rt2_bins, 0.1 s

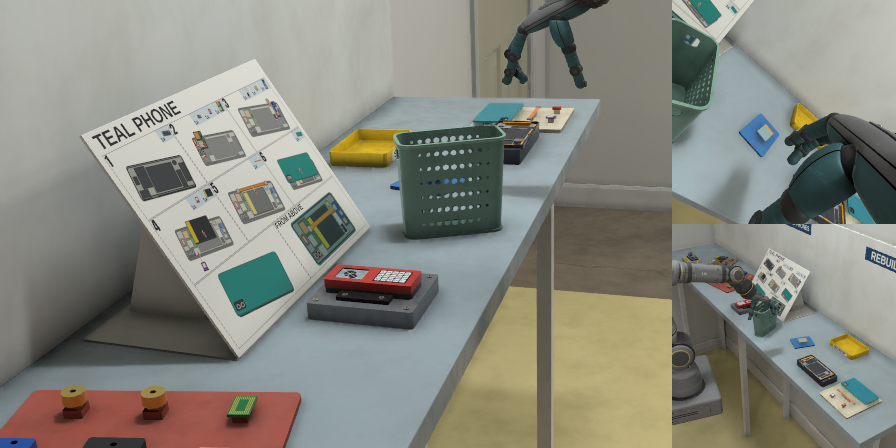R 394 117 164, 0 0 -100, 100 0 0, 78, tips 13 -10 103, 16 89 104, 3 71 103. Base. Camera -97 1310 440, 54 -77 -34, -83 -55 -7

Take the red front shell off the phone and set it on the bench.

0 128 128 128 128 128 128 63 128 128 128 128 128 128 129 126 122 128 128 128
